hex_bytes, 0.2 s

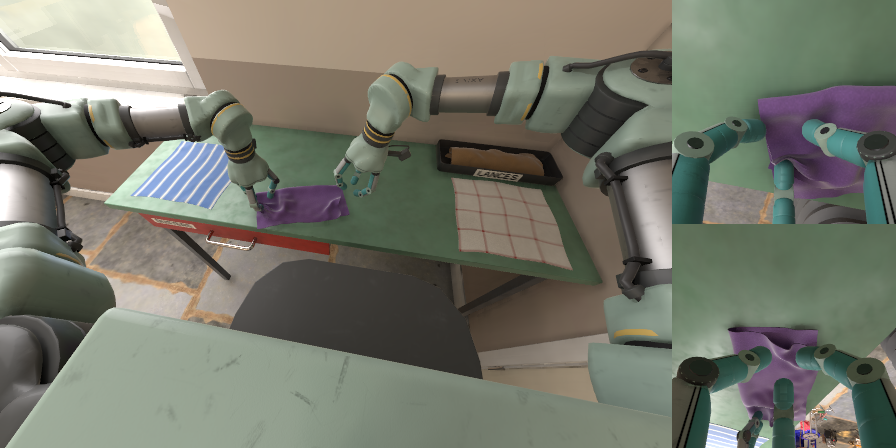R 42 423 402, -25 97 5, -34 -4 -94, 24, tips 0 -20 147, 17 10 146, -17 10 146. L -210 482 408, 0 100 0, 82 0 57, 36, tips 0 26 147, 22 -13 146, -23 -13 147. Base. Head 10 56. Camera 1243, 0 83 56, 100 0 0

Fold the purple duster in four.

800800800800800800D3B80080080080080080080080080081880D82E800800800BE4800800800800800800800800800800800800800800
